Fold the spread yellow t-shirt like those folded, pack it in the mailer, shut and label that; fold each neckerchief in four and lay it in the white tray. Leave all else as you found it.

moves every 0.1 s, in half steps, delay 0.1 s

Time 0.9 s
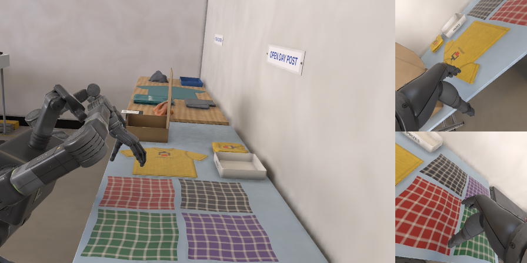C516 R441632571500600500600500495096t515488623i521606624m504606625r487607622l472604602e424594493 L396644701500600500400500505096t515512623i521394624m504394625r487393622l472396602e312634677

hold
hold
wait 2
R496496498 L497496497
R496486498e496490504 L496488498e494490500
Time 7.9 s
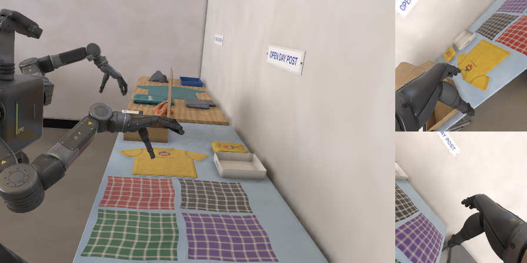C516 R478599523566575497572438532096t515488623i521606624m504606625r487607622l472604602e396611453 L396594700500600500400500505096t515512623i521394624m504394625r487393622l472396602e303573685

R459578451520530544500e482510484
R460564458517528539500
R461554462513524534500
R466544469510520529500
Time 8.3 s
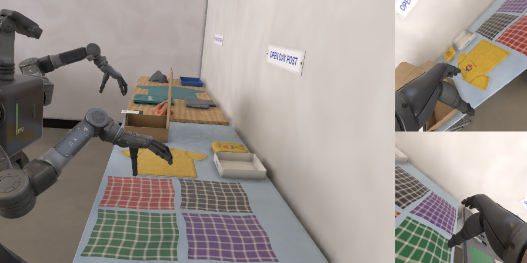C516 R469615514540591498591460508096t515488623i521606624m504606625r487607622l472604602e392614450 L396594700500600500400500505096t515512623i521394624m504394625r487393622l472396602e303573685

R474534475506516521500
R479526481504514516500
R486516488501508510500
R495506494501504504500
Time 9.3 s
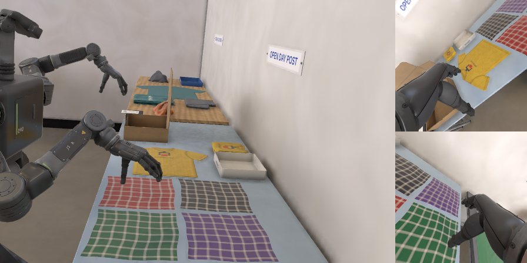C516 R463622509526597499596474495096t515488623i521606624m504606625r487607622l472604602e390616449 L396594701500600500400500505096t515512623i521394624m504394625r487393622l472396602e303573685

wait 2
R503500497
L506500497500500503500
L513504493
L524510488503500506500e526506514
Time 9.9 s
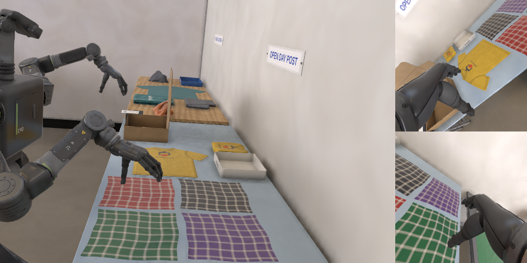C516 R463622509526597499596474495096t515488623i521606624m504606625r487607622l472604602e390615449 L396594701500600500400500505096t515512623i521394624m504394625r487393622l472396602e303573685

L537516481504502507500e536508518
L550522477507502510500e552506523
L560528471508502512500e562504524
L569532462508502512500e573506525
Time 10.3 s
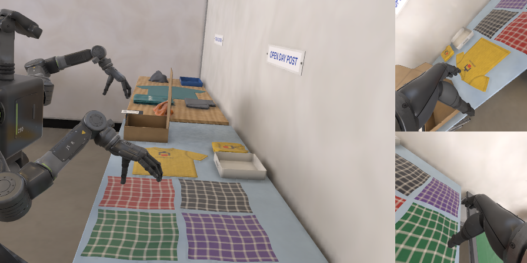C516 R463622509526596499596474495096t515488623i521606624m504606625r487607622l472604602e390615449 L402597698495600502400495506096t515512623i521394624m504394625r487393622l472396602e310574688

L578536454511504512500e584512525
L585540444512504510500e596516523
L590542435514502506500e600524518
L594546422514502503500
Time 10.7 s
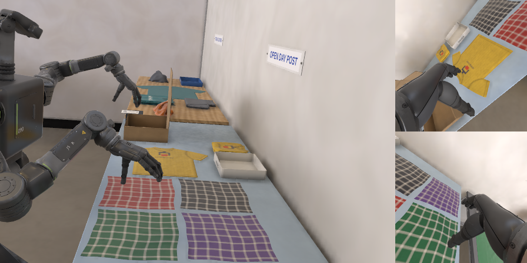C516 R463622509526597499596474495096t515488623i521606624m504606625r487607622l472604602e390615449 L417604690487599509401486507096t515512623i521394624m504394625r487393622l472396602e326576693

L595544411513502499500
L596544398513502496500
L592542388510502493500
L586538378507502487500
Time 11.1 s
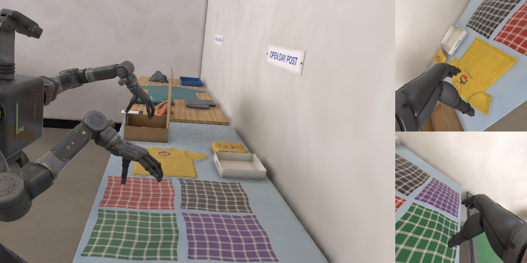C516 R463622509526597499596474495096t515488623i521606624m504606625r487607622l472604602e390615449 L436614674486597518401485507096t515512623i521394624m504394625r487393622l472396602e349582695

L579534371503502483500e613552465
L570530362501502480500e606558458
L561526357495502480500e599558451
L549516357492502477500e588554445
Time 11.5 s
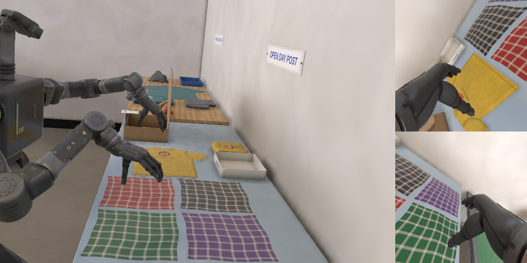C516 R463623509526597499596474495096t515488623i521606624m504606625r487607622l472604602e390616449 L454622650495598522400494508096t515512623i521394624m504394625r487393622l472396602e372592689

L538510360489502477500e580554441
L528504366487500477500e568550441
L519498377484500480500e558548439
L512494387482500481500
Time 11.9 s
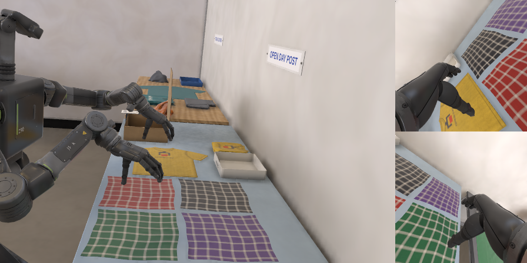C516 R463623509526597499596474495096t515488623i521606624m504606625r487607622l472604602e390616449 L464624622510598515401509508096t515512623i521394624m504394625r487393622l472396602e389602677

L507492403482500484500
L501492417485500487500
R497498500 L499492435488500490500
L497492453489500491500
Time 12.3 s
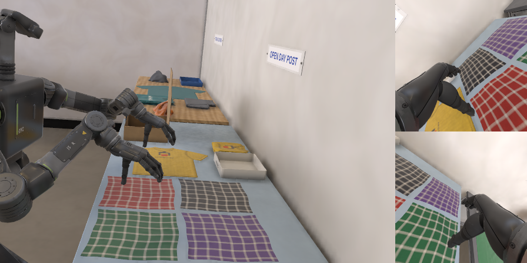C516 R463622509526597499596474495096t515488623i521606624m504606625r487607622l472604602e390615449 L467624601522598504403521506096t515512623i521394624m504394625r487393622l472396602e398609667

L498494472
L498494486
L499496496499500499500
hold
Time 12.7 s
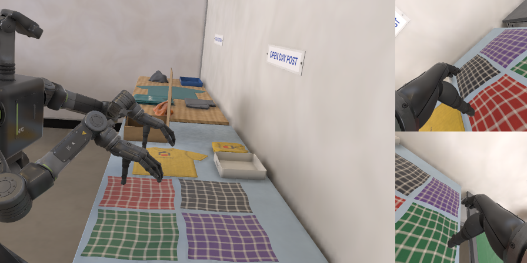C516 R463622509526597499596474495096t515488623i521606624m504606625r487607622l472604602e390615449 L467623594525597499403525505096t515512623i521394624m504394625r487393622l472396602e400611663

hold
hold
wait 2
L496496501
hold
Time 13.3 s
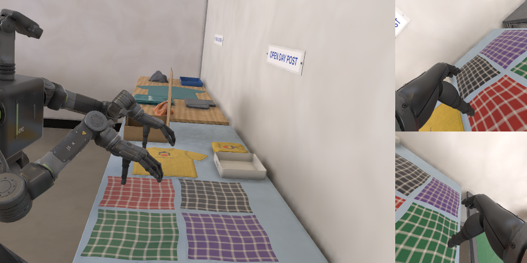C516 R463622509526597499596474495096t515488623i521606624m504606625r487607622l472604602e390615449 L467623594526597499404526505096t515512623i521394624m504394625r487393622l472396602e400611663

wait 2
B500501500
B499506501
B498514503
B497523505
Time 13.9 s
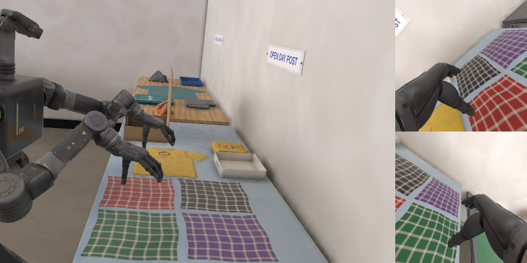C516 R463623509526597499596474495096t515488623i521606624m504606625r487607622l472604602e390615449 L467622594526597499404526505096t515512623i521394624m504394625r487393622l472396602e400611664

B496532506
B495541507
B493549509
B492555510
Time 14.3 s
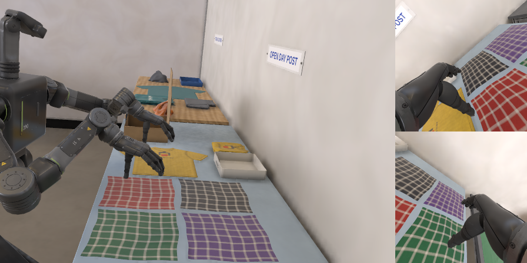C516 R463623524526597499597474497096t515488623i521606624m504606625r487607622l472604602e391615463 L465622609526597499403526503096t515512623i521394624m504394625r487393622l472396602e397611678

B492560511
B491564512
B491567513
B490569513
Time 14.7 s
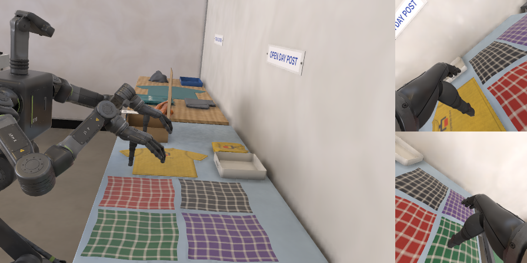C516 R461622552526597500597474500096t515488623i521606624m504606625r487607622l472604602e391615489 L461622638526597500403526500096t515512623i521394624m504394625r487393622l472396602e391611704

B491570513
B490569513
B491568513
B491564512
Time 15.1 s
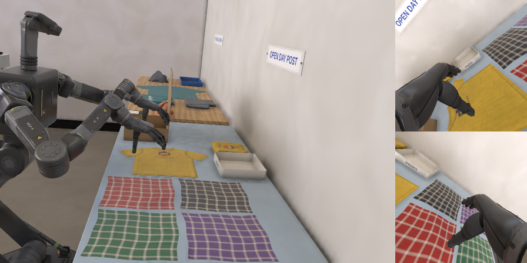C516 R459622586526597501596474504096t515488623i521606624m504606625r487607622l472604602e391615520 L455622671526597501404526496096t515512623i521394624m504394625r487393622l472396602e383611735

B492560511
B493555510
B494548509
B494541508
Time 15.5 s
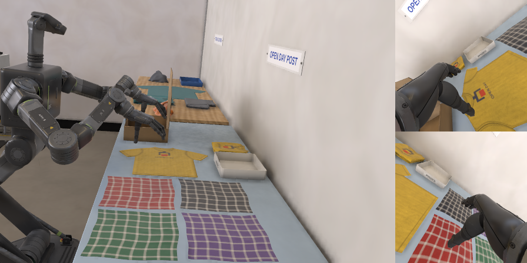C516 R455622616526597502596474507096t515488623i521606624m504606625r487607622l472604602e390615547 L449622701526597501404526493096t515512623i521394624m504394625r487393622l472396602e375611761

B495532506
B497524504
B498515502
hold
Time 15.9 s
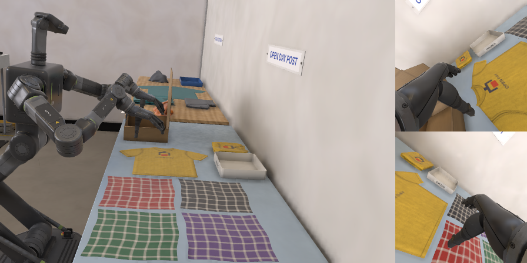C516 R453622632526597502596474508096t515488623i521606624m504606625r487607622l472604602e388615562 L445622717526597502404526491096t515512623i521394624m504394625r487393622l472396602e370611776

hold
hold
hold
hold
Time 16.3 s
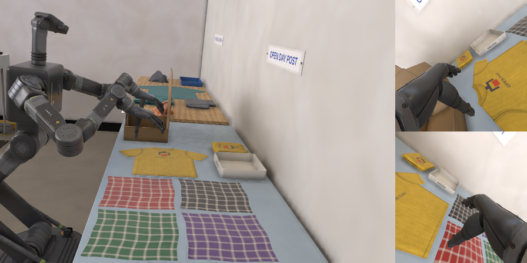C516 R453623633526597502596474508096t515488623i521606624m504606625r487607622l472604602e388615564 L445622718526597502404526492096t515512623i521394624m504394625r487393622l472396602e369611778

hold
hold
hold
hold
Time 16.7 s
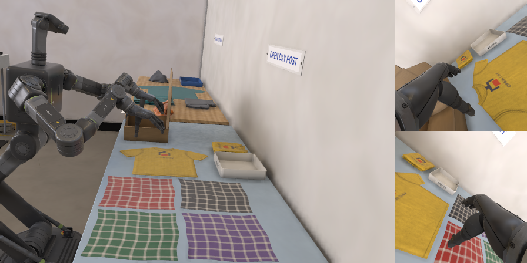C516 R453622634526597502596474509096t515488623i521606624m504606625r487607622l472604602e388615564 L445622719526597502404526491096t515512623i521394624m504394625r487393622l472396602e369611778

E497501
E481507
E451519
E416532
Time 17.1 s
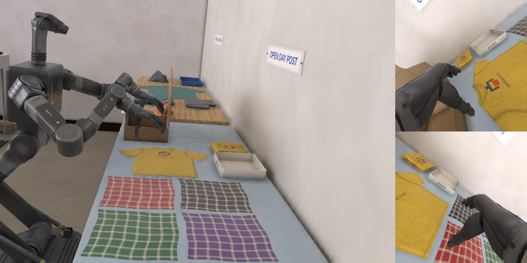C516 R453622634526597502596474509096t515488623i521606624m504606625r487607622l472604602e388615564 L445622719526597502404526491096t515512623i521394624m504394625r487393622l472396602e369611778

E386543
E368550
E365551
E380546
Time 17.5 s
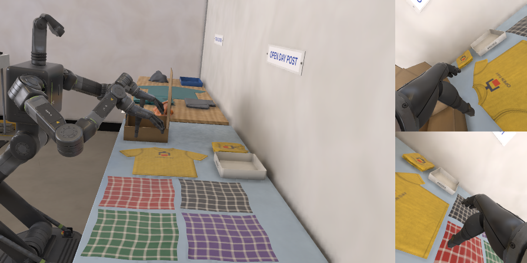C516 R453622634526597502596474509096t515488623i521606624m504606625r487607622l472604602e388615564 L445622719526597502404526491096t515512623i521394624m504394625r487393622l472396602e369611778

E409535
hold
hold
hold
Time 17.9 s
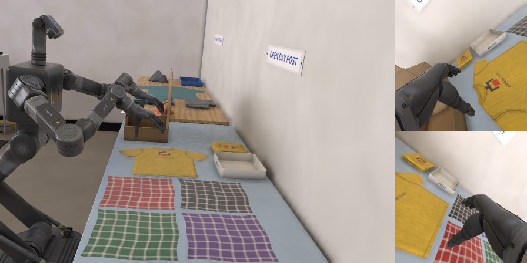C516 R453622634526597502596474509096t515488623i521606624m504606625r487607622l472604602e388615564 L445622718526597502404526491096t515512623i521394624m504394625r487393622l472396602e369611778

hold
hold
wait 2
R510512501500500502500t500504501i500497501m500496500r500496500l500497502 L510512497500498502500t500497501i500503501m500504500r500504500l500503502
R522528504500500506500t500509501i500491501m500490500r500491500l500493504 L523528492500496506500t500491501i500509501m500509500r500510500l500507504
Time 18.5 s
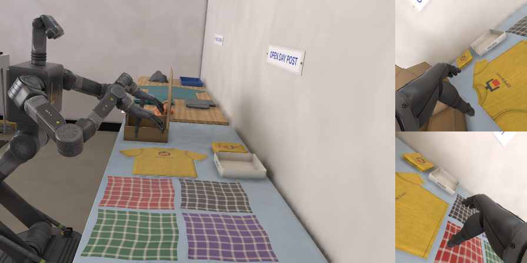C516 R453623634526597502596474509096t515488623i521606624m504606625r487607622l472604602e388615564 L445622719526597502404526491096t515512623i521394624m504394625r487393622l472396602e369611778

R538548505499500508500t500511501i500489501m500488500r500488500l500491504 L539548487499494508500t500488501i500511501m500512500r500512500l500509504
R548558506499498510500t500513500i500488500m500488500r500488500l501491504 L549558486499492510500t500488500i500512500m500512500r500512500l501510504
R554564506499498512500t500512500i500489500m500488500r500488500l501492503 L553564490499492512500t500489500i500511500m500512500r500512500l501508503
R556560506499500512500t500504500i500498500m500498500r500494500 L555562492497492512500t500496500i500502500m500501500r500506500
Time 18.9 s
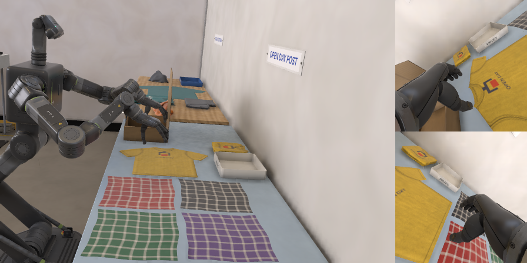C516 R461633635520598502598480509073t515503624i521591626m504591625r488592622l472594607e389618567 L453633716520598503403520487074t515498624i521409626m504408625r488408622l472407608e373614773

R556558508499500510500t501518499i500491500m500494499r500495500l500495501 L554562496497492510500t501481500i500509500m500505500r500505500l500505501
R558558508499500510500t500503500i500496500m500496500 L556560500499492510500t500496500i500504500
R558558506499500510500t500511499i500494500 L558558504499494510500t500489499i500506500
R558558506499500508500t499494500i500501499 L560556506499496508500t499506500i500499500
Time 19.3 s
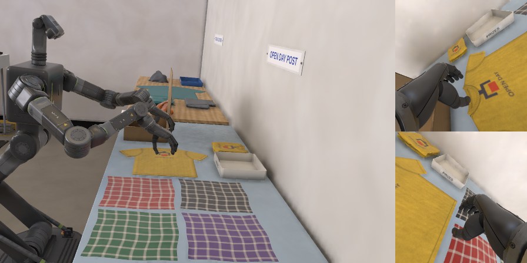C516 R472645636511599501599489510055t516514624i521583626m504584625r488585622l473587609e392620574 L464645716511599502402511481055t516486625i521417626m504415625r488415622l473413609e378618765

R560556506499500508500i500501500 L559556510497498508500e523498464
R562556509499500508500i500502500 L559554514497498508500
R562552509499500508500 L561552521497498508500
R560550508499500508500 L558550522499500508500
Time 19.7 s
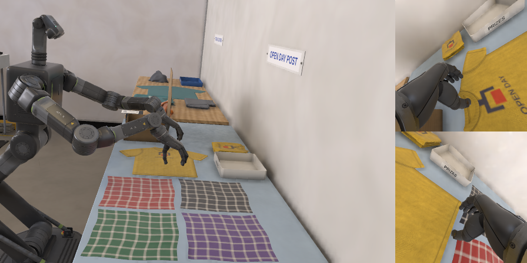C516 R484657638504600500599496510059t515510624i521584625m504584625r488585622l473587609e396620584 L476657718504600501402504480060t515490625i521416626m504415625r488415622l473413609e383618757

R550538506500500506500 L549538522500500506500
R536526505 L535526517
R516512501500500500500 L515512509500500500500
hold
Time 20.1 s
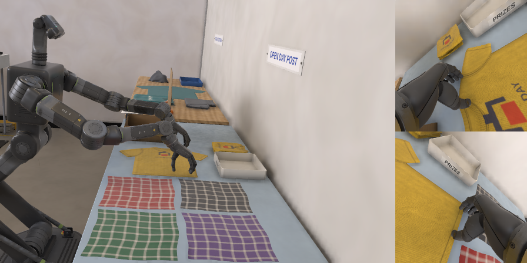C516 R494665639500600500599500510060t515509624i521584625m504584625r488585622l473587609e401618595 L485665722500600500402500479060t515491625i521416626m504415625r488415622l473413609e387617748

hold
R498496500 L498496500
hold
R498500500 L500500500
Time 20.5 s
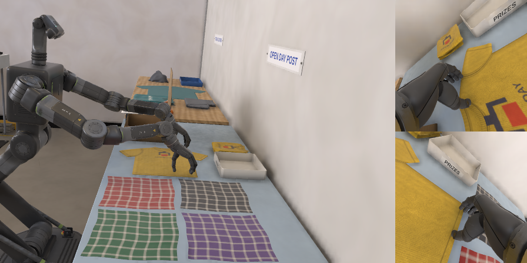C516 R494665639500600500599500510060t515509624i521584625m504584625r488585622l473587609e401618596 L485665723500600500402500480060t515491625i521416626m504415625r488415622l473413609e388616748

R498502500 L498502500
R498506500 L498506500
R498510500500500498500 L498510500500500498500
R496512500 L498512500
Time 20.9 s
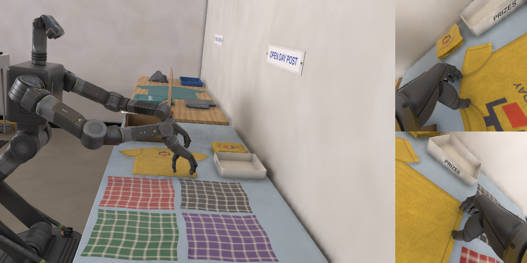C516 R494666639500600500599500510060t515509624i521584625m504584625r488585622l473587609e401618596 L486666723500600500402500480060t515491625i521416626m504415625r488415622l473413609e388617748

R496512500 L496512500500500498500
R498510500500500498500 L496510498
R498508500 L498508500
R498504500 L498506500
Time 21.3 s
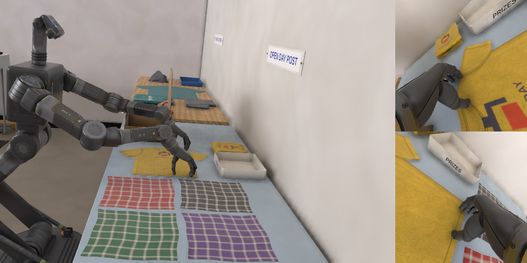C516 R494669639502600500599498510060t514509624i521584625m504584625r488585622l473587609e400620596 L486669722501600500402501480060t514491625i521416626m504415625r488415622l473413609e387618747

Rm500501500
Rt501500500 Lt501500500
hold
R498504500
Lt502500500
Rt501501501
Rt501504500i500497500m500498500r500497500l500497500 L498504500500500498500t502498500i500502500m500503500r500503500l500503500
Rt501505500i500495500m500495500r500495500l500495500 Lt501495500i500504500m500505500r500505500l500506500
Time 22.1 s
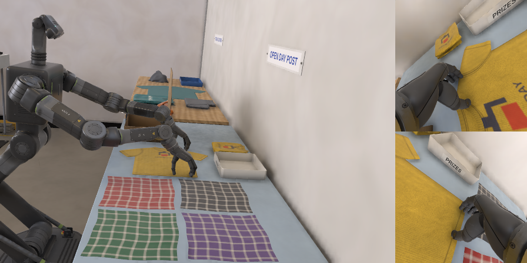C516 R494669639502600500599498510060t515509624i521584625m504584625r488585622l473587609e400620597 L486669722501600500402501480060t514491624i521416626m504415625r488415622l473414609e387618747

Ri500495500r500495500l500495500 Lm500505500r500505500
Rt500505500i500495500m500495500r500495500l500495500 Lt501495500i500504500m500505500r500505500l500505500
Rt500505500i500495500m500495500r500495500l500495500 Lt501495500i500505500m500505500r500505500l500505500
Ri500495500m500495500r500495500l500495500 Li500505500m500505500r500505500l500505500
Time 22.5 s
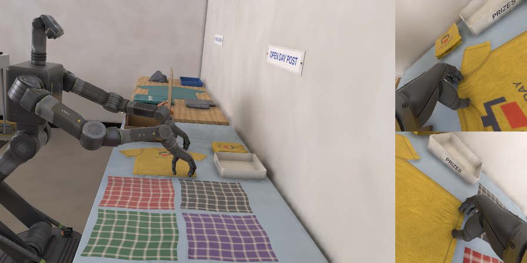C516 R494669639501600500599499510051t515512624i521578625m504578625r488578622l473580609e400620597 L486669722502600500402502480052t514489624i521421626m504422625r488422622l473421609e387618747

Rt500505500i500495500m500495500r500495500l500495500 Lt501495500i500506500m500505500r500505500l500505500
Rt500505500i500495500m500496500r500495500l500495500 Lt500495500i500506500m500505500r500505500l500505500
Rt500505500i500495500m500496500r500495500l500495500 Lt500495500i500506500m500505500r500505500l500505500
Rt500505500i500495500m500496500r500495500l500495500 Lt500495500i500506500m500505500r500505500l500505500
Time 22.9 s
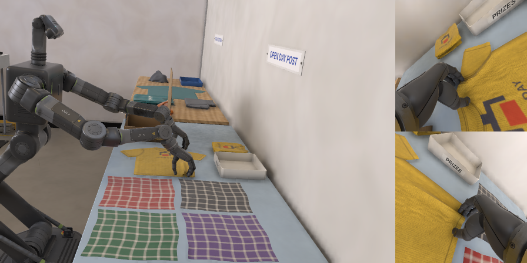C516 R494669639501600500599499510041t514516624i521572626m504572625r488572622l472573609e400620597 L486669722502600500402502480043t515486624i521428626m504428625r488428622l473428609e387618747

Rt501505500i500494500m500496500r500495500l500495500 Lt501494500i500507500m500505500r500505500l500505500
Rt501505500i500494500m500496500r500495500l500495500 Lt501494500i500507500m500505500r500505500l500505500
Rt501505500i500494500m500496500r500495500l500495500 Lt501494500i500507500m500505500r500505500l500505500
Rt500505500i500494500m500496501r500495500l500495500 Lt500494500i500507500m500505500r500505500l500505500
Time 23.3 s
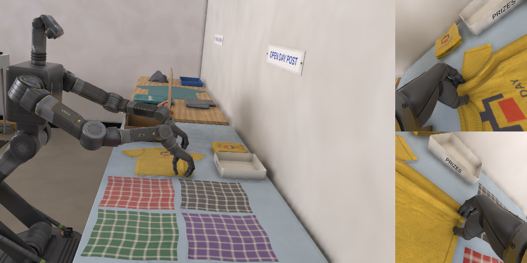C516 R494669639502600500599498510031t515520624i521565626m504567625r488565622l472567609e400620597 L486669722502600500402502480031t515481624i521436626m504435625r488435622l472434609e387618747

Rt500505500i500494500m500496501r500495500l500495500 Lt500494500i500507500m500505500r500505500l500505500
Rt500506500i500494500m500495500r500495500l500495500 Lt500494500i500507499m500505500r500505500l500505500
Rt500506500i500493500m500495500r500495500l500495500 Lt500494500i500508499m500505500r500505500l500505500
Rt500506500i500493500m500495500r500495500l500495500 Lt500493500i500507500m500505500r500505500l500505500
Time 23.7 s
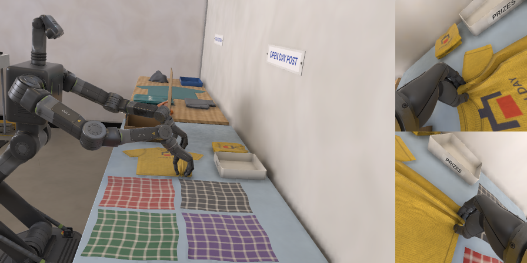C516 R494669639502600500599498510020t515525624i521558626m504561625r488559622l472560609e400620597 L486669722502600500402502480018t515476625i521445626m504441626r488441622l472441609e387618747

Rt500506500i500493499m500495500r500494500l500495500 Lt500493500i500505500m500505500r500505500l500505500
Rt500506500i500492499m500495500r500494500l501495500 Lt500493500i500506499m500506500r500505500l500505500
Rt500506500i500493498m500495500r500494500l501495500 Lt501493500m500506500r500506500l500505500
Rt500508500m500495500r500494500l500495500 Lt501492500m500506500r500506500l501505500
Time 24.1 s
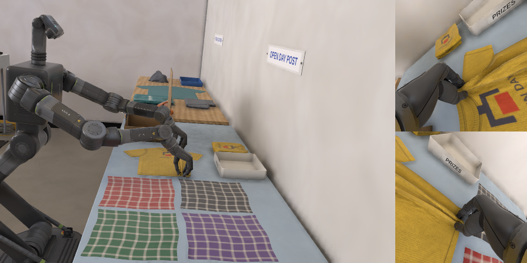C516 R494669639502600500599498510008t515530625i521551626m504555625r488552622l472554609e400620597 L486669722502600500402502480005t514469625i521451625m504448626r488448622l472447609e387618747

Rt500503499m500495500l500496500 Lt501495499i500499500m500503499
Rm500494500 Lt502480494i499509497m500505497
Rt501513497m500498499 Lt504466485i498517492m501510494
Rt503528491i498490496m500496497 Lt506457477i497523488m501513493
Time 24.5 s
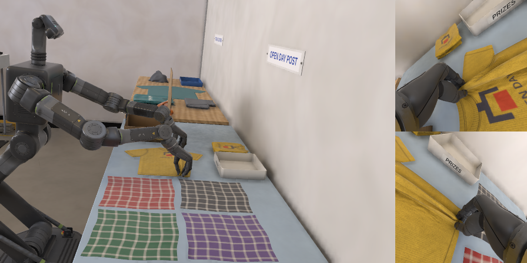C516 R494669639502600500599498510003t515530625i521549625m504549626r488547622l472549609e400620597 L486669722502600500402502480001t515466625i522451625m504450626r488453622l473451609e387618747

Rt505541481i498482491m501493494
Rt506543478i498478489m501489494
Lt506459478
hold
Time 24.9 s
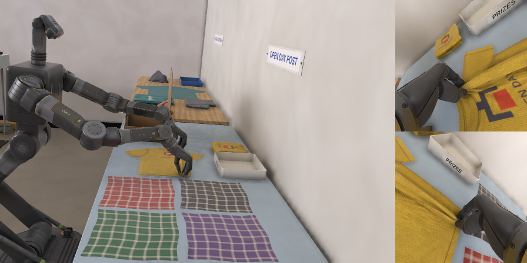C516 R494669639502600500599498510001t514535625i520550626m504551625r488547622l472549609e400620597 L486669722502600500402502480000t515465625i521451625m505450626r488453622l473451609e387618747

Rt506542477i498476488m501487493
hold
hold
Rt506542477
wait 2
R496494498500500498500 L496494502
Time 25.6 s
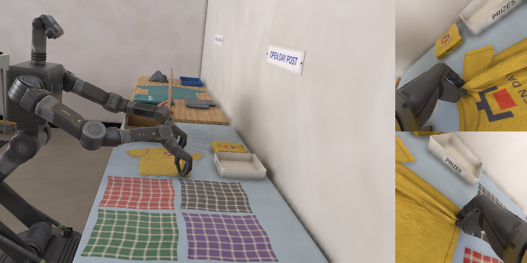C516 R494669639502600500599498510000t515536625i521551626m503550625r488547622l472549609e400620597 L486669722502600500402502480000t515465625i521451625m505450626r488453622l473451609e387618747

R496482496500500496500 L496482502502500498500
R496466496500500494500e500492478 L496466500502500494500
R494452496500500494500 L494452498501502492500i497524487
R494446496501500492500 L492446495501502492500
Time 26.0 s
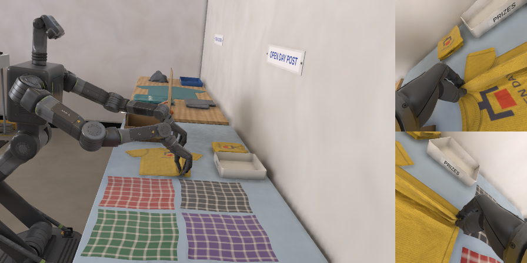C516 R494665639504600501599496510000t515536625i521551626m503550625r488547622l472549609e400620594 L486665722504600501402504480000t515463624i521450625m505450626r488453622l473451609e387618749

R494444496501500492500 L494446498501502492500
R496446496501500492500 L496446496501502492500e501482516
R496448496501500492500 L496448498501502492500
R496448496501500492500 L496446498503502492500
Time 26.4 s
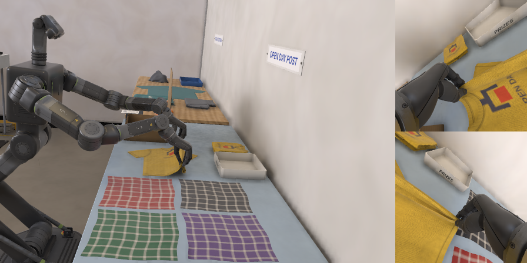C516 R493655638510599501599490510000t515536625i521551626m503550625r488547622l472549609e400617590 L485655721510600501402510481000t515463624i522450625m505450626r488453622l473451609e386616752

R494450496500500494500 L494450496502502494500
R494448496500500494500 L494448498500502494500
R494450496500500494500 L496448498501502492500
R496456498500500494500 L496458498
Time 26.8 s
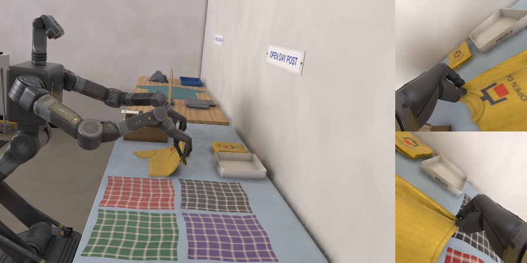C516 R493645637515599502598485510000t515536625i521551626m503551625r488547622l472549609e400615587 L485645721515599502403515483000t515463624i522450625m505450626r488453622l473451609e386613755

R496470498500500496500 L496470498500500496500
R498484498
R498494500500500498500
L498498500
